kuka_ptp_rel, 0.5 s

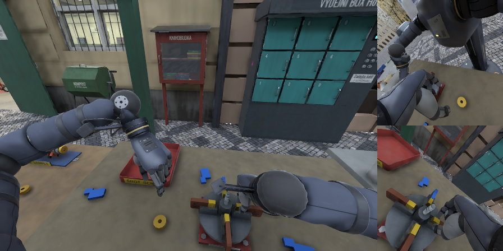R joints 88 29 -84 128 -126 92 -96, 443 -24 928, 0 0 -100, 98 21 0, 10, tips 15 29 125, 15 65 125, 6 43 74, -10 40 66, -21 39 60. L joints 92 67 -72 117 132 -89 -58, 356 214 1014, 0 1 -100, 42 91 1, 35, tips 15 -12 124, 15 -81 125, 6 -43 74, -10 -40 66, -22 -39 59. Torso joints 604. Base. Camera 136 31 1343, 82 30 -48, 34 -94 0

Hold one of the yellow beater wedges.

R: PTP_REL {A1 -0.74, A2 -0.04, A3 -0.83, A4 0.05, A5 -1.24, A6 -0.43, A7 0.36}
R: GRIP(0.2)
R: SET_thumb({thumb_x -0.5, thumb_y 6.5, thumb_z 0.1})
R: SET_index({index_x 0.2, index_y -6.4, index_z 0.2})
L: GRIP(35.1)
